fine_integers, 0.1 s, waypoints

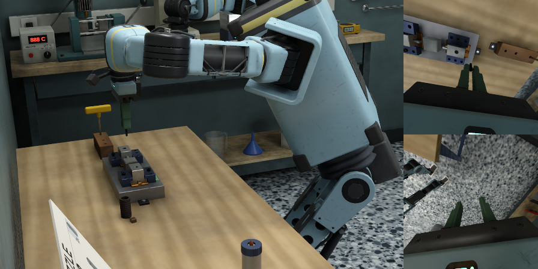R 442 -257 164, 0 0 -100, 91 -42 0, 39. L 462 266 124, 1 0 -100, 51 -86 1, 9. Base. Camera -73 1671 587, 21 -92 -32, -98 -21 -4
44152,-25682,16431,26462,16865,-41,3874,46203,26632,12447,30235,8384,183,902,0,0,0

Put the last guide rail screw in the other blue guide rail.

44107,-25644,16469,26451,16859,-40,3874,43296,29010,12651,30247,8378,58,0,1,6,2
